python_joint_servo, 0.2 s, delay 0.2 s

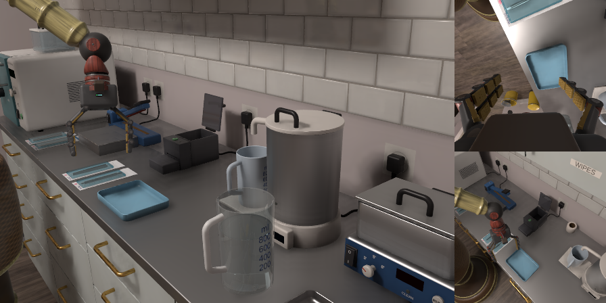R joints 90 1 40 87 -26 51 -103, -64 -557 130, -34 -8 -94, 47 -88 -10, 127. Torso joints 191. Camera -1098 -1046 519, 93 14 -34, 14 -99 -4
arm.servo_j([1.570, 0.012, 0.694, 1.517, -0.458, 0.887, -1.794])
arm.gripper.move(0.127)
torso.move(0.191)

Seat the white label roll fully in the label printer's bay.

arm.servo_j([1.600, 0.187, 0.609, 1.329, -0.179, 0.939, -1.791])
arm.gripper.move(0.090)
